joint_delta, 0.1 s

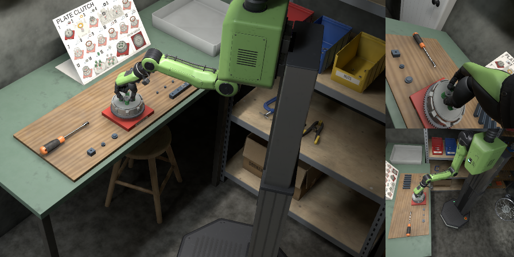R joints 4 1 98 -65 -2, 511 -166 971, 0 -4 -100, 100 2 0, 12, tips 13 29 125, 17 67 125, 7 45 76, -10 41 68. Torso joints 928. Base. Camera -66 1321 2317, 15 -71 -69, -97 -24 4

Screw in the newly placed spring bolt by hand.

R500500500500500491t487507500i512494500m500500499r500500500 B500500500
